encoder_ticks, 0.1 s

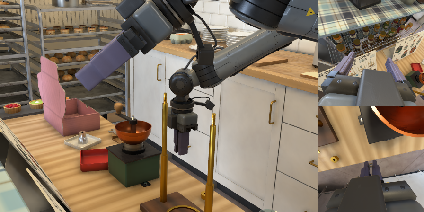R joints -25 -12 25 91 -1 -63 -45, 198 -328 85, 0 1 -100, 32 -95 0, 12. L joints -20 -4 -9 132 1 -63 -10, 453 159 445, 75 -16 -64, -21 -98 0, 94. Torso joints 735. Base. Camera 469 706 564, -18 -93 -31, -98 19 1
1761,1909,2331,3086,2033,1326,1534,12,1820,2000,1951,3551,2059,1330,1938,94,735,0,0,2048

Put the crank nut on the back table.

1763,1921,2322,3061,2037,1347,1574,0,1820,2000,1951,3551,2058,1329,1939,94,735,0,0,2048
